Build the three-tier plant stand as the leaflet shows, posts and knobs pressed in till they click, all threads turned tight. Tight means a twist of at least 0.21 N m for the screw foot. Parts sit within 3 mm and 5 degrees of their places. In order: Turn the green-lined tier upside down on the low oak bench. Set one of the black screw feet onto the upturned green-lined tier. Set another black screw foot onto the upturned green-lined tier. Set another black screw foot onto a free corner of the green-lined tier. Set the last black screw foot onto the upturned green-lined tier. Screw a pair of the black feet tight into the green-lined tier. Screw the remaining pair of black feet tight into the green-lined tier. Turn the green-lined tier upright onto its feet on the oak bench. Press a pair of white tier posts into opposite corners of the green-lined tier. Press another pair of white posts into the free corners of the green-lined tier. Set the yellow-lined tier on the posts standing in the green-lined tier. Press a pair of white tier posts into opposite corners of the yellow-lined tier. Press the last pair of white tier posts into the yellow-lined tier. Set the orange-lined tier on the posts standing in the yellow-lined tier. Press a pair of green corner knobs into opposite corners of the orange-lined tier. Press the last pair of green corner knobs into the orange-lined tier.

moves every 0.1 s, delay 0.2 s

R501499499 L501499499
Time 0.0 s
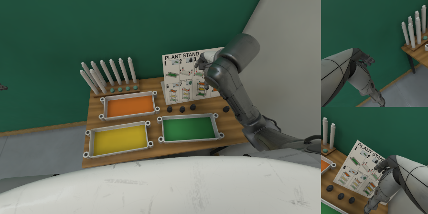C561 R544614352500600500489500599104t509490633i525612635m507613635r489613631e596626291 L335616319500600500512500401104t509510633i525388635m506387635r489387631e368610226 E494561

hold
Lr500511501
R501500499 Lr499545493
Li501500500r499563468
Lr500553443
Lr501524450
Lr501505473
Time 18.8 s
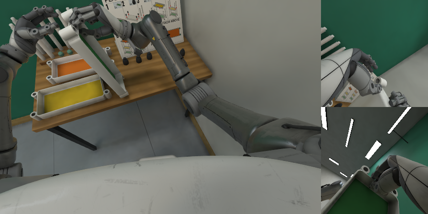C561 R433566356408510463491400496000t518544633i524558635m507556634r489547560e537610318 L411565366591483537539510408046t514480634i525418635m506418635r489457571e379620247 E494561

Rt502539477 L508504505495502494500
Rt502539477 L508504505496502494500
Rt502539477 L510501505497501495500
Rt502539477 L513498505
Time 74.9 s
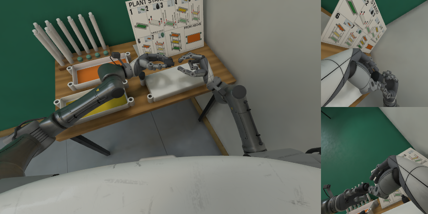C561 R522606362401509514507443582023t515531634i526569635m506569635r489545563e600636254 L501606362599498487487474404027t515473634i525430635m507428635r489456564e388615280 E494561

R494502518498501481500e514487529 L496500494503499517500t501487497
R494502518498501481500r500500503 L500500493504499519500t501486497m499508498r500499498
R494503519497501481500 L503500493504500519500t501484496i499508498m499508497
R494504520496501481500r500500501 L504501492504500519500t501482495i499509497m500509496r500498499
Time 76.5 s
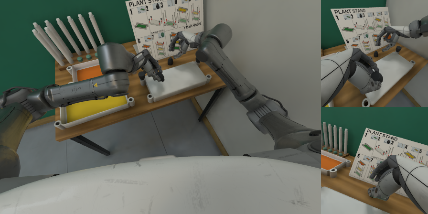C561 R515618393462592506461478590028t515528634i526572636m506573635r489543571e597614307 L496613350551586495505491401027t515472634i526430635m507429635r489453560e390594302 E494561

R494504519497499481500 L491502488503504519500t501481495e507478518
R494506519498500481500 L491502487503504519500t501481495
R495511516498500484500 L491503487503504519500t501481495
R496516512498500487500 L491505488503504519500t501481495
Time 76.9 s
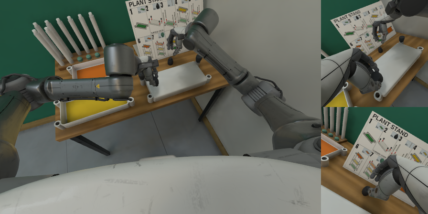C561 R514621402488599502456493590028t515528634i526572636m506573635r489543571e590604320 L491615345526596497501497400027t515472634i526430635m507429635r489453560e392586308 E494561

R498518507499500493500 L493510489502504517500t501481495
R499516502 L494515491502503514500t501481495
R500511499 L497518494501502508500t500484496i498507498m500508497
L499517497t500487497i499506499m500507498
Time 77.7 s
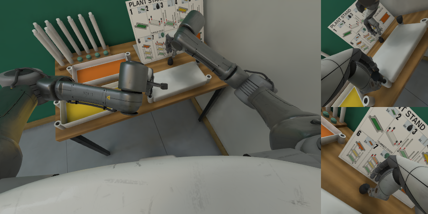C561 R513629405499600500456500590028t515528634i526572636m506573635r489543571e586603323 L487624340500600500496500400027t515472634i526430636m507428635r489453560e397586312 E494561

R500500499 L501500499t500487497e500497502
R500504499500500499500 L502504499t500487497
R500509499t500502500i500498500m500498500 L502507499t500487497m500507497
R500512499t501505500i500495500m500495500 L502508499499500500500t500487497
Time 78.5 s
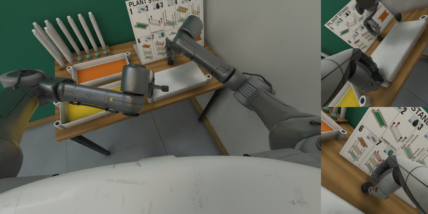C561 R513635405500600500456500590018t516533634i526567636m507568636r489543571e585605321 L488628340500600499496499400027t515473634i526430635m507429635r489453560e398587311 E494561

R500501499t501503501i500494500m500494500 L500503499500516500500t500484496i499507498
Rt501504501i500494500m500494500 L500503499500520500500t500482495m500508497
R500500499t500499500i500499500m500494500 L500502499500520499500t501480495i499508498m500509497e480485494
Rt501506498i499496498m500498498 L500502499500520499500t501480495
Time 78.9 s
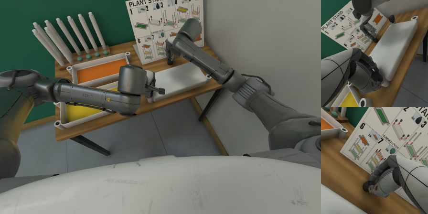C561 R513636405500600500456500590009t516536635i526561636m507562636r489543571e585606321 L488629340499600500478499402027t515473634i526431635m507429634r489453560e394584310 E494561

Rt502514495i498494497m499495496r500500498 L500502499500520500500t500480495
Rt502521493i498491497m499494496r500500497 L500502499500513500500t500480495
R500500500t502516495i498493498m499494498r500500497 Lt500480495m499509497
Rt501516495i498491497m500494498r500500497 Lt500480495
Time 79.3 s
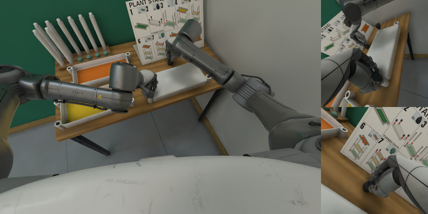C561 R513637405500600500456500590007t516537634i526560636m507560635r489544569e585606321 L488629340499600500455500411026t515473634i526431635m507429634r489453560e388579309 E494561

Rt501517494i498490496m500494497r500500497 Lt500480495
Rt502519493i498489495m500493496r500500497 Lt500480495
Rt502520493r500500497 Lt500480495
R500498499t502520493i497489496r500501497 Lt500485496i499506498m500507498
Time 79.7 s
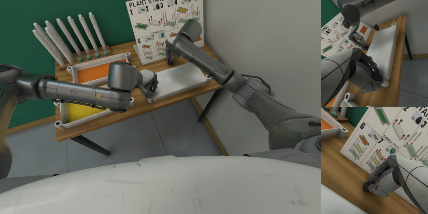C561 R513637405500600500456500590006t516538634i526560636m507559635r489544565e585606321 L488629340500600500455500411026t515472634i526431635m506429634r489453560e387579309 E494561

R500490499t502520493r500501497 L500502499500501500500t500495499i500502499m500502499
R500479499t501520493 Lt500501500i500499500m500499500
R501470497501500502500t501519493r500501498
R502469493501500506500t501519493 L499500499i500499500m500499500
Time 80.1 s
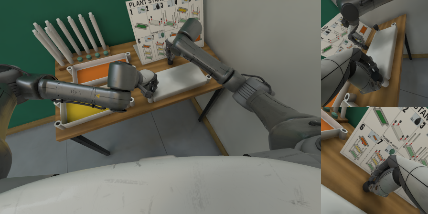C561 R513633405500600500456500590006t517538634i526560636m507560635r489545562e585605322 L488629340500600500454500411028t515474634i526430635m506429634r489453560e387579308 E494561

R505474487502500511500t501519493r500501499 L500490499t500501500i500499500m500499500
R506481482502499516500t501519493r499501499 L500479500499499499500t500503500i500497500m500497500
R507488479503500519500t501519493 L500475502497498495500t499507500i500491500m500493500r500502503
R507490479503500520500t501519493i497488495 L499478506495497490500t499506500i500491501m500492501r500503507
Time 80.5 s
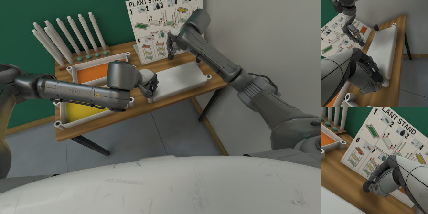C561 R514623400486599502456492589006t517538634i526560636m507560635r489546560e591606318 L488626340501600499454499411032t514475634i526428635m506427634r489453560e387577309 E494561

R506492478503500520500t501519493 L497484509493495486500t499503500r500503507
R507492479503500519500t501519493 L496489510492494484500r500501506
R507493478503500520500t501519493 L497493510492494483500r500500504e483503484
R507493478503500520500t501519493 L498494510492495483500i499499500r500500503
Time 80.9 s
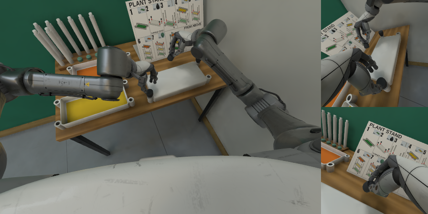C561 R516619392459591507461476589006t517538634i527560636m507560635r488546560e599615305 L488619343518598491460499408045t513481634i526419636m506419635r489456568e381575305 E494561

R506494478503499520500t501519493 L497494510492494482500
R505494479503499520500t501519493 L497494511492494482500r500500501
R505494479503500520500t501519493m499493497 L497494510492494482500
R506494478503500520500t501519493 L497494510492494483500
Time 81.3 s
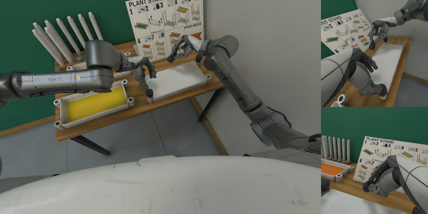C561 R517615384436576510469462587006t517538634i527560636m507560635r488546560e603623290 L488616347543589483467497406046t513480634i525418636m506419635r489456571e375577298 E494561

R506494478503500520500t501519493 L497494510492494483500
R505494479503500520500t501519493 L498495510492494482500
R504494479503500520500t501519493 L498496510492494482500
R504494478503499520500t501519493 L498496510492494482500
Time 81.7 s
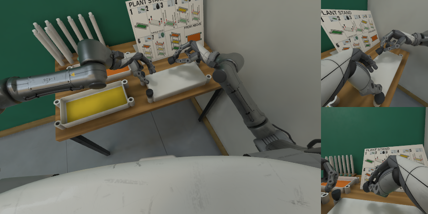C561 R519612376417555513481452586005t517538634i527560636m506559635r488546560e605629275 L488613351564573478473494404046t513480634i525418636m506419635r489456571e371581292 E494561

R504494478504499520500t501519493 L498495510492494483500
R505494479504499520500t501519493 L499495509491494483500
R504495479503500520500t500519493e516494482 L499495509492494483500
R503495480502500520500t500519493i496488495e498505479 L499496509492494482500
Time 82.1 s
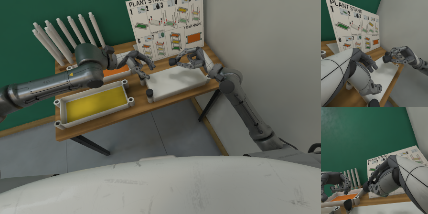C561 R520609368406533514493445583005t517538634i527560636m506559635r488546560e608629266 L487611355580555476479489403046t513480634i525418636m506419635r489456571e371585289 E494561

R499494482502499518500t500519493e472520476 L499496508492494482500
R494493485503499515500t500519493i497487495e457526477 L499496508492494483500
R487496491502499510500t500519493e464520489 L500496508492494483500
R484498497t500519493m500494497 L500495509492494483500
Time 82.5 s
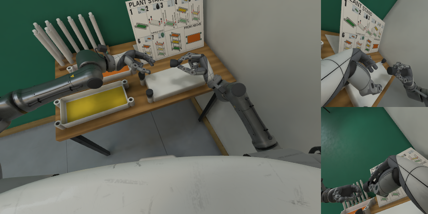C561 R521606360401505515510443581006t517538634i526561636m506559635r488546560e603634255 L488608360594527479483482403046t513480634i525418636m506419635r489456571e371591285 E494561

R488498500t500519493 L504496507492495484500
Rt500519493 L509497505493496487500
Rt500519493 L514498501496497492500
Rt500519493 L517498498
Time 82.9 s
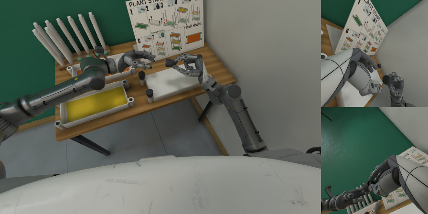C561 R516605360401501514512443581005t517538634i527560636m506559635r488546560e599636255 L489606363599504484485475404046t513480634i525418636m506419635r489456571e374598283 E494561

Rt500519493 L512499498500499499500
Rt500519493m500494498
Rt500519493
Rt499519493
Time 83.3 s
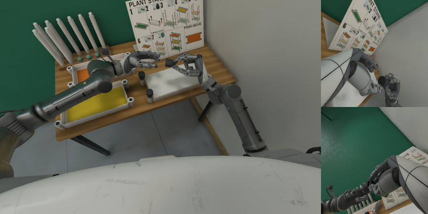C561 R516605360401501514511443581005t517538634i527560636m506559635r488546560e599636255 L494605363599500485486474404046t513480634i525418636m506419635r489456571e380605282 E494561

Rt499519493m500494497 L502499498
Rt499519493 L509500497500499497500
Rt499519493 L517502495499499494500
Rt499519493 L521502495499499495500
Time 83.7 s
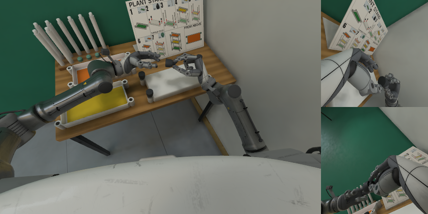C561 R516605360401501514511443581005t517538634i527560636m506559635r488546560e599636255 L495605363599499486486474404046t513480634i525418636m506419635r489456571e381607281 E494561

Rt499519493 L520501496499499497500t500498500i500503500m501502500
Rt499519493 L516499496500499498500t501495500i500506500m501505500
Rt499519493 L513498497i500506500
Rt499519493 L508499498t501495500i500506500m500505500
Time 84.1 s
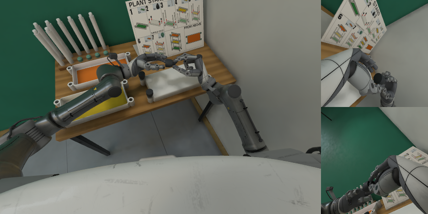C561 R516605360401501514511443581005t517538634i527560636m506559635r488546560e599636255 L503606362599493487486474404042t514479634i525421636m507421635r489456571e390616279 E494561

Rt499519493 Lt501496500i500506500m500505500
Rt499519493 L500499499t501496500i500506500m500505500
Rt499519493i496486494 Lt500501500i500506500m500505500
Rt499519493 Li500502500m500505500
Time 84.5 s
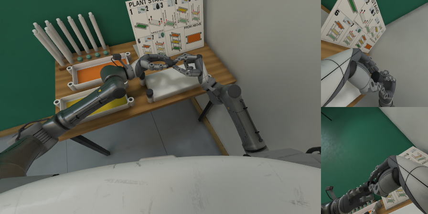C561 R516605360401501514511443581005t517538634i527560636m506559635r488546560e599636255 L505606362599493487486474404031t514475634i525428636m507426635r489456571e392618279 E494561

Rt499519493 Lt500496499i500503499m500501499
Rt499519493 Lt501486497i500505498m499503498r500500498
Rt499514495i497490496m500496498 L501499498t502479495i499509497m499506497r500500497
Rt500505499i499497499m500499500 Lt501484497i499508498m500506498r500500497
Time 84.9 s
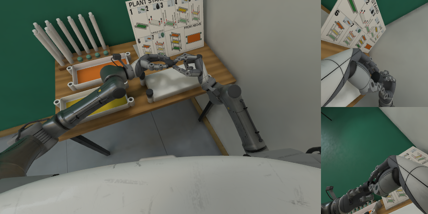C561 R516605360401501514511443581005t517538634i527560636m506559635r488546560e599636255 L505605362599493487486474404029t514475634i525430636m507429635r489456571e392618279 E494561

R500499499499500500500t500499500i500501500m500501500 Lt501486497m500506498r500500497
R500499500500500500500 Lt501486497r500500497
R501499499i500501500m500501500 Lt501485497r500500497
R509500498t500500499m500501500 Lt501485497i498509498m500507498r500499497
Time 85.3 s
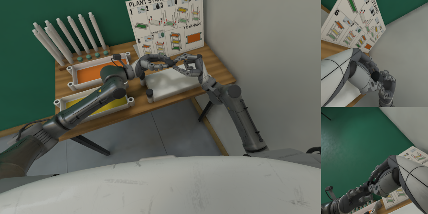C561 R516605360401501514511443581009t516536634i527562636m506561635r488546560e599636255 L505605361599493487486474404027t515473634i526430636m507429635r489456566e392618279 E494561

R518501495500499500500t500498500i500503500m500504500 L498499500t501484496i498509497r500499497
R519509490499495500500t499494500i500508500m500509500r500499503 L489500501500500501500t501484496r500499497
R514519485497490500500t499491500i499511499m500511500r500499506 L483500503500500502500t501483496i499510497r500499497
R507528482496485499500t499494500i499508499r500499507 L491500504501502507500t501483495
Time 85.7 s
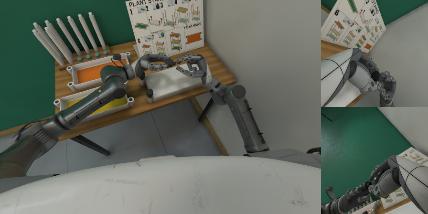C561 R522607358401501512509443582015t516534634i527565636m506565635r488546561e599636252 L504606362599493487486474404027t515473634i525430636m507429635r489455563e391617279 E494561

R502532480495483498500t500498500i499504500r501499506 L507500504503505512500t501483495m499508497r500499499
R500534479495482497500r501499505 L521499504504507517500t501482495e505478533
R499533478496484494500 L528499504504507519500t501482496e512478536
R497524480499490489500r500499502 L530499504504507519500t501482496i498511497m500508497e517478538
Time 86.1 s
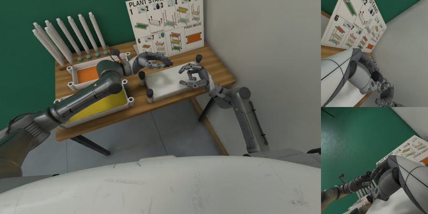C561 R524619349401503490490449585028t515529634i526573635m506573635r489544569e600636250 L505607363598508482484475405027t515473634i526430636m506429635r489454561e388609287 E494561

R496513483502497484500 L531499503504507519500t501481495e520477538
R495504487504503481500r500500501 L530499503504506519500t501481495e523476537
R495499490505506481500 L530498503505506520500t501480495m500509497
R495497492506507482500e532479498 L530499503506505520500t501480495
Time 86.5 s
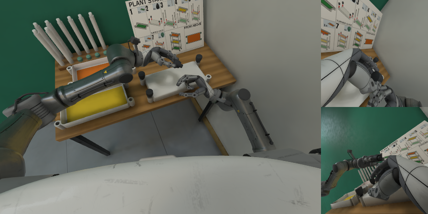C561 R522627342404522484475452584028t515529634i526573636m506573635r489543571e609632249 L517608365590535474482475405027t515473634i526431636m507429635r489454561e396600302 E494561

R495495493507508483500 L530500503506505519500t501480495
R495495493506507485500 L529501503506505519500t501481495
R495494493506506487500 L528501503507504519500t501481495
R496496495505505490500 L528501503508504519500t501481495
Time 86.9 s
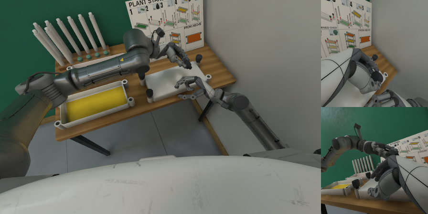C561 R521627340411545496471451582028t515529634i526573636m506573635r489544571e619624248 L529610367575560471481477405026t515473634i526431636m507429635r489454561e408590315 E494561

R497497496503504493500 L528501502509504518500t501481495
L527501502509504518500t501480495
R499499499501501499500 L527502502510503518500t501480495
L527502502510503518500t501481495e544472515
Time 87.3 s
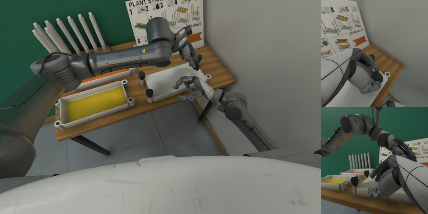C561 R520626339416554503471450582028t515529634i526573636m506573635r489544571e616627244 L539612368555580475481483403026t515473634i526431636m507429635r489454561e423580325 E494561

L527503502510503518500t501481494
L526503502510503518500t501481494
L526504501510503518500t501481495
L526503501510503518500t501481495
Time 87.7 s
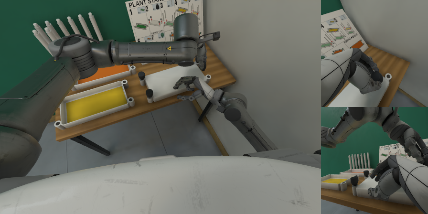C561 R520627339416554503471450581028t515529634i526573636m506573635r489544571e615627243 L549614370531594484480490403026t515473634i526431636m507429635r489454561e442570330 E494561

L526504501510503517500t501481495
L523509501509502515500t501481495e546486494
L518515500508502512500t501481495e541487494
L510519500505501507500t501481495e525490495
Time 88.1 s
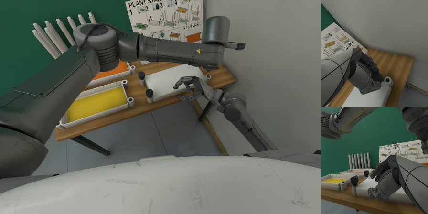C561 R520627339416554503471450581028t515529634i526573636m506573635r489544571e615627244 L559617372507600496477497403026t515473634i526431636m507429635r489454561e461562330 E494561

L504518499t501481495e514491498
L499511499t501481495
Lt501481495
R500499499 L499499499500500500500t501481495
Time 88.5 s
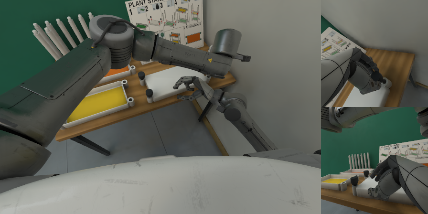C561 R520626339416554503471450581028t515529634i526573636m506573635r489544571e615628244 L562624372500600500477500403026t515473634i526431636m507429635r489454561e468558328 E494561

Lt501481495
L500500499t501481495
L500503499500500499500t501481495e501501499
L500507499499500499500t501481495e502499499
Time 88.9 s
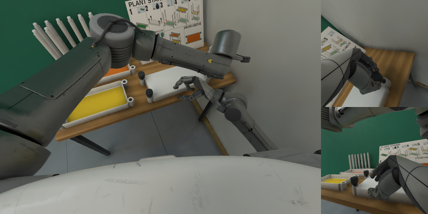C561 R520626339416554503471450581028t515529634i526573636m506573635r489544571e615627244 L562624372500600500477500403026t515473634i526431636m507429635r489454561e468558328 E494561

L500508499499500499500t501481495e502498499
L500507499t501481495e502496499
L499506499t501481495i498512496e502499499
L499505499500501500500t501481495e501501499
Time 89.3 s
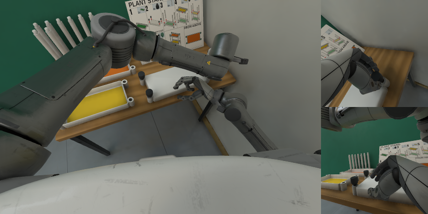C561 R520627339416554503471450581028t515529634i526573636m506573635r489544571e615627243 L562628372501600499476499403026t515473634i526431636m507429635r489454561e469558328 E494561

L499503499500508500500t501481495
L499502498500516500500t501480495m500508497e489505503
L499502498500520500500t501481495
L499502499500521500500t501481495
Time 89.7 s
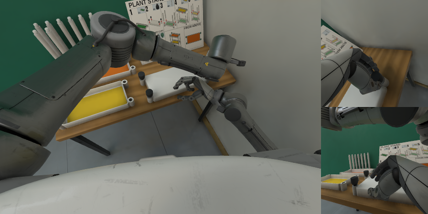C561 R520627339416554503471450581028t515529634i526573636m506573635r489544571e615627244 L562629372501600499466499406026t515473634i526431635m507430635r489454561e467558329 E494561

L499502499500521500500t501481495
L499502498500520499500t501481495
L499502498499513499500t501480495i498511497
Lt501480495
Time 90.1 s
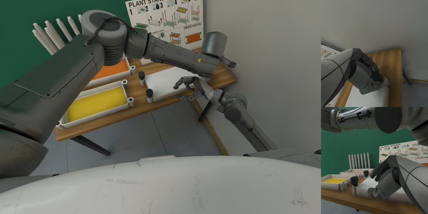C561 R520627339416554503471450581028t515529634i526573636m506573635r489544571e615627244 L562629372500600499441500419026t515473634i526431635m507430635r489454561e462557330 E494561

L499502499500501500500t501481495
Lt501481495
Lt501481495
Lt501485497i498509498m500506498
Lt500495499i499503499m500502499
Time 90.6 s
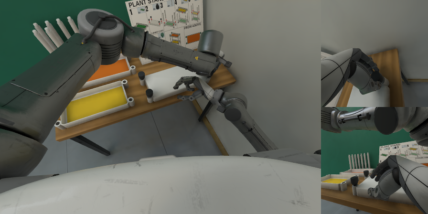C561 R520627339416554503471450581028t515529634i526573636m506573635r489544571e615627244 L562629372501600499438500422027t515473634i526431636m507430635r489454561e461557331 E494561

L499502498500501500500t500501500i500499500m500499500
hold
L499500499500500500500t500501500i500499500m500499500
L499490499500499500500m500499500
L499478499t500503500i500497500m500497500
L497468499t499507500i500491500m500492500r500501503
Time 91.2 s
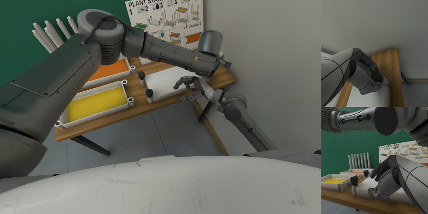C561 R520627339416554503471450581028t515529634i526573636m506573635r489544571e615627243 L562628372501600499437499422031t514475634i526428636m507427635r489454561e461556330 E494561

L495465501t499507500i500489499m500491500r500502506e494476503
L494469501t499504500i500493499r500503507e496477503
L495477502t500500501r500501506
L497487500t500499500r500500505
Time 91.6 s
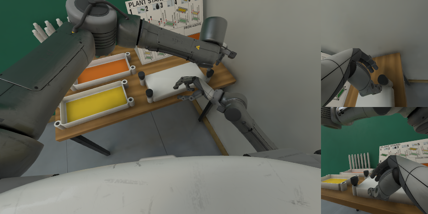C561 R520627339416554503471450581028t515529634i526573636m506573635r489544571e615627243 L561617372501600499438500422046t513481634i526419635m507419635r489456565e459550332 E494561

Lr500500503
hold
L499499500
B499501500
L499499499 B493505500
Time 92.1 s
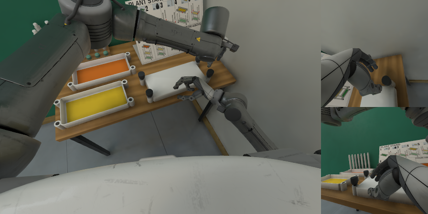C561 R520626339416554503471450581028t515529634i526573636m506573635r489544571e615627243 L560613373501600499438499422046t513480634i526418635m507418635r489457571e458545332 E494561

B481514500
B467523501
B458530501
B454532501
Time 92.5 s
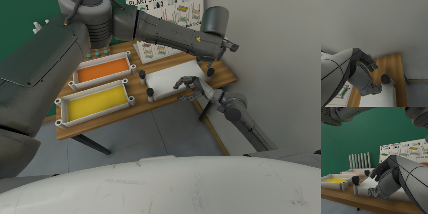C562 R519627338416554503471450582028t515529634i526573636m506573635r489544571e613627239 L559613372500600498438499422046t513480634i526418635m507418635r489457571e455545328 E494561

B457531500
B464526500
B476517500
B490507501
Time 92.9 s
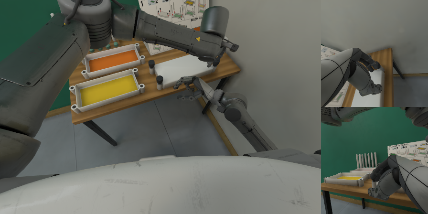C561 R520626339416554503471450581028t515529634i526573636m506573635r489544571e614627243 L560612373501600499438500422046t513480634i526418635m507418635r489457571e457546331 E494561

hold
hold
hold
hold
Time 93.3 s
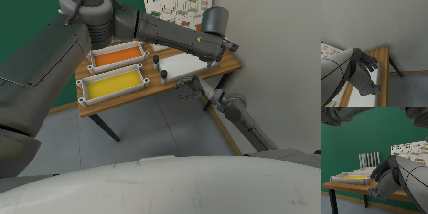C561 R520627339416554503471450581028t515529634i526573636m506573635r489544571e615627244 L560613373501600499438499422046t513480634i526418635m507418635r489457571e458546333 E494561

hold
hold
hold
hold
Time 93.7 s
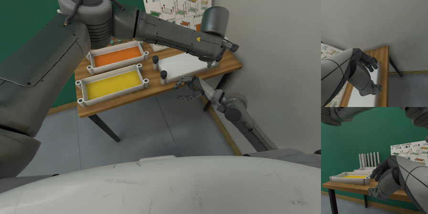C561 R520626339416554503471450581028t515529634i526573636m506573635r489544571e615627244 L560613373501600499438499422046t513480634i526418635m507418635r489457571e458545332 E494561

hold
Re497502500
Re484511495
Re468519489
Re458523488
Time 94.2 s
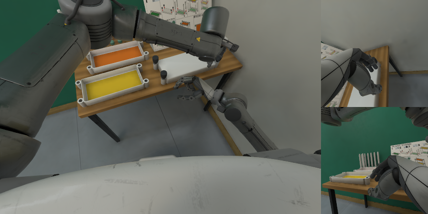C561 R520627339416554503471450581028t515529634i526573636m506573635r489544571e613629242 L560613373501600499438499422046t513480634i526418635m507418635r489457571e458545332 E494561

Re454523489
Re451521492
Re448519495
Re447516497
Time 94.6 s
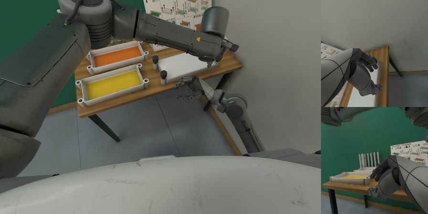C561 R520626339416554503471450581028t515529634i526573636m506573635r489544571e594638237 L560613373501600499438499422046t513480634i526418635m507418635r489457571e458545332 E494561

Re446513500
Re460508502
hold
hold
